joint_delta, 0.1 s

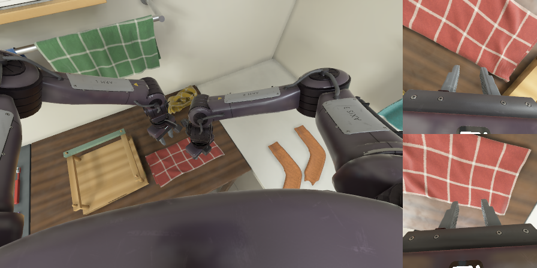R joints 74 21 -105 98 -70 -21 127, 399 -42 855, 6 1 -100, 62 -78 3, 42. L joints 92 15 -129 82 -52 11 24, 486 95 856, -6 -2 -100, -71 71 3, 38. Torso joints 812. Base. Head -8 60. Camera 123 -9 1506, 49 -7 -87, -14 -99 0

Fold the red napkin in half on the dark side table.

R481472512493486488584501 L493476502485506504423504 B500500500
